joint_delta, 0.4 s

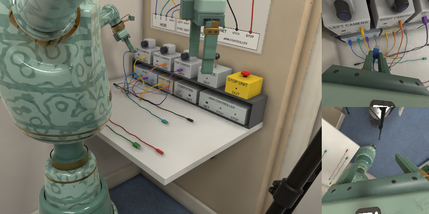R joints 141 64 -118 122 153 -115 92, 349 -298 452, 0 0 -100, 0 -100 0, 110. L joints -28 34 66 106 94 -106 9, 222 648 229, 49 10 -86, 21 -98 1, 16. Torso joints 440. Base. Camera 205 -860 611, 11 90 -43, 99 -10 4

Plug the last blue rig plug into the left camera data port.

R499499500500500500500500 L562514487368346589522484 B500500500
